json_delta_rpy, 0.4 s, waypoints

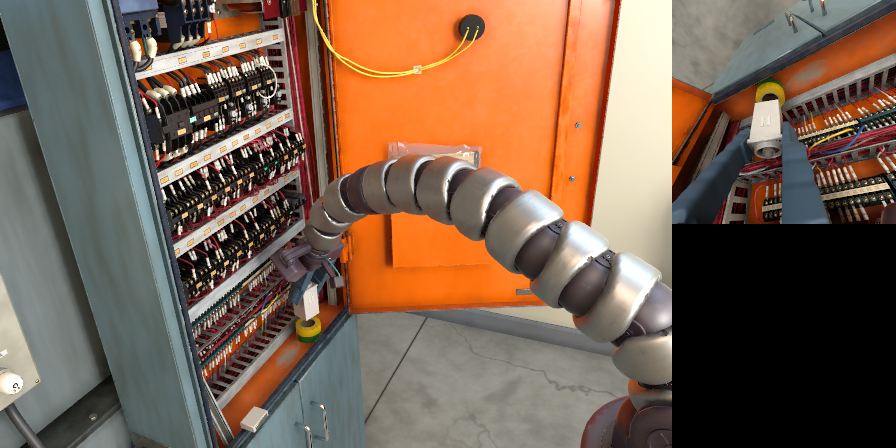R 797 -307 126, 47 -15 -87, 31 95 0, 46. Camera 157 630 833, 44 -79 -42, -89 -45 -7

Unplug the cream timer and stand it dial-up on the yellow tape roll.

{"arm": {"position": {"x": 0.5, "y": 3.1, "z": -17.4}, "rotation": {"roll": 0.1, "pitch": -0.3, "yaw": -0.2}, "grip": 0.31}}
